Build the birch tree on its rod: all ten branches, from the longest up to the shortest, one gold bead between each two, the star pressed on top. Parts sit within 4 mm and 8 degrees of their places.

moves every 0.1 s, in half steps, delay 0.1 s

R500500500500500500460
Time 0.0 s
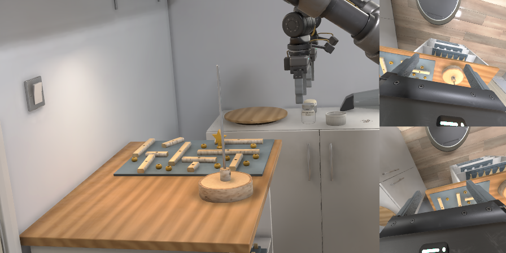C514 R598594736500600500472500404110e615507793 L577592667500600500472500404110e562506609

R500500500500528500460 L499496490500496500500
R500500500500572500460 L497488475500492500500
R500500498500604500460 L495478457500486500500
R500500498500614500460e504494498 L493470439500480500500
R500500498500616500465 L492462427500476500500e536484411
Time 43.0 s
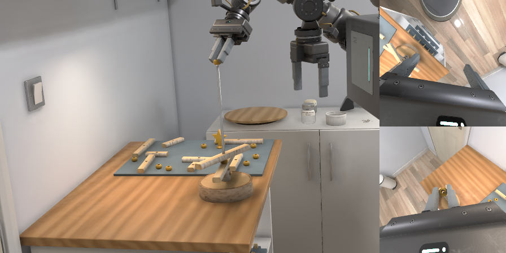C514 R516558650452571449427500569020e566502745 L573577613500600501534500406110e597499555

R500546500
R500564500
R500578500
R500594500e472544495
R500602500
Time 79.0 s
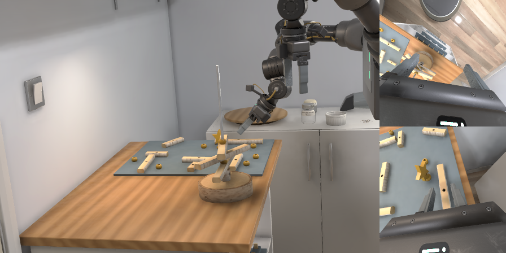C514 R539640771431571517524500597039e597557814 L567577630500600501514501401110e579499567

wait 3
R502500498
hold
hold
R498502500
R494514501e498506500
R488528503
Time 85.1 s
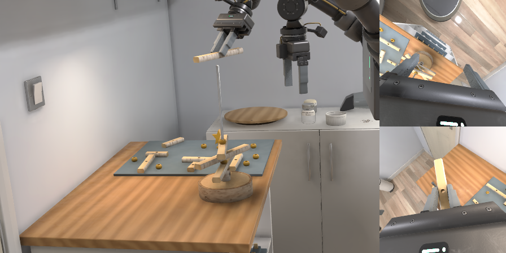C514 R518554661448571452432500573024e583505750 L567577630500600501514501401110e579499567

R500500498
hold
hold
hold
R498500486
R495500469
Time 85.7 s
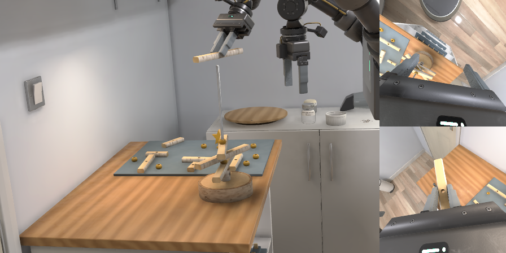C514 R518554661448571452432500574024e583505749 L567577630500600501514501401110e579499567

R493500457
R491502455
R494508465
R496516477
R499520492
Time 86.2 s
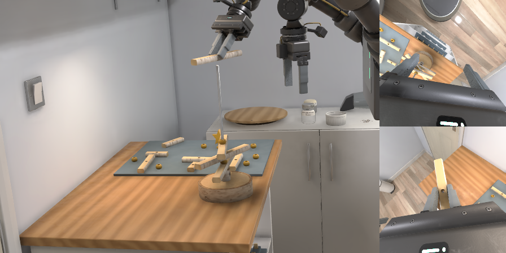C514 R516555652448571452432500573024e582506740 L567577630500600501514501401110e579499567

R500524498
R500532500
R500544500
R500562500
R500578500
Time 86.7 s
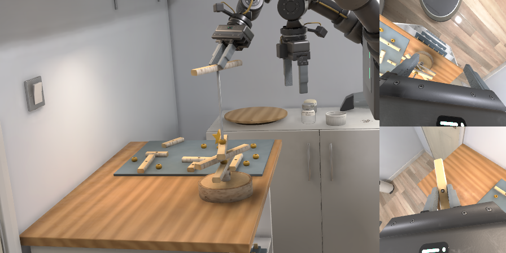C514 R516564650448571452432500574024e578512740 L567577630500600501514501401110e579499567

R500596502
R500604502e473554505
R502610500e473558503
R502606500e475560503
R500602500e476564499
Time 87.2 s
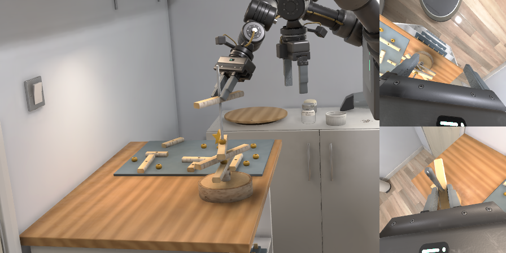C514 R516589650448571452432500574024e571526741 L567577630500600501514501401110e579499567

R500596502e480560498
R500580502
R502558500
R500534500
R502520500
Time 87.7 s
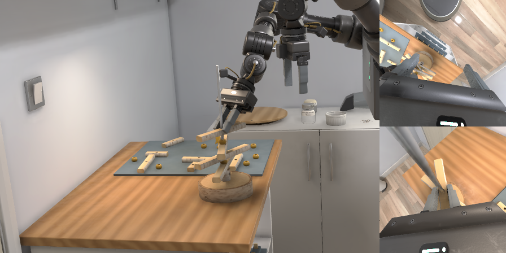C514 R516609650448571452432500574024e567538740 L567577630500600501514500401110e579499567

hold
R502502500
hold
hold
R500500500500500500515
hold
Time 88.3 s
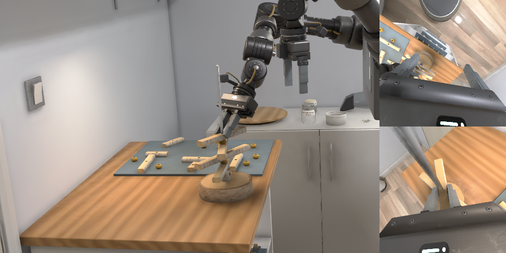C514 R516611651448570452432500574024e567539740 L567577630500600501514500401110e579499567

hold
hold
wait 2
R505494507
R516482516
R531470530
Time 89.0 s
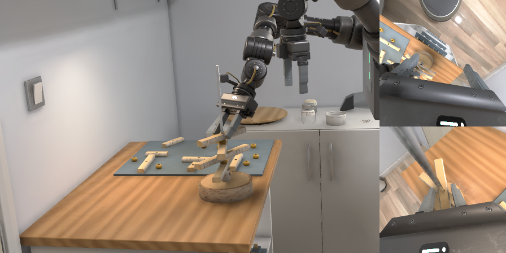C514 R516610651448571452432500574039e568537742 L567577630500600501514501401110e579499567

R548464543
R562468559
R568480576500498498500
R567500590500496498500e520482595
R555516601500492500500e522502607
